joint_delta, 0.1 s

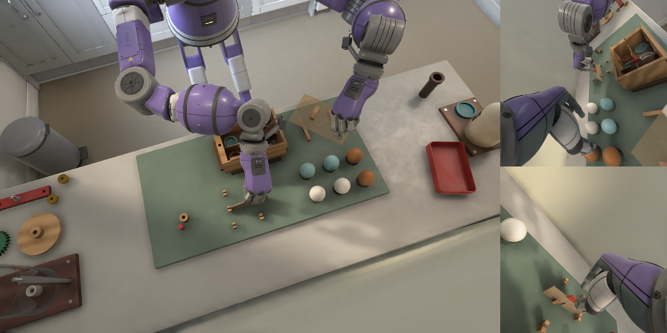R joints 109 13 -81 75 33 -88 56, 663 -44 95, 8 -31 -95, 100 -3 9, 9, tips 15 30 124, 15 65 125, 6 43 74, -10 40 66. L joints 92 49 -39 95 76 -80 -32, 594 232 178, 26 15 -95, -50 86 0, 30, tips 15 -16 124, 15 -78 125, 6 -44 74, -10 -40 66. Torso joints 397. Base. Camera 888 -88 825, -38 8 -92, 30 95 -4

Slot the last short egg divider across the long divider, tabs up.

R495500498499496504502501t500500500i500500500m500500500r500501499 L500500500500500500500499t500500500i499499500m500500500r500499500
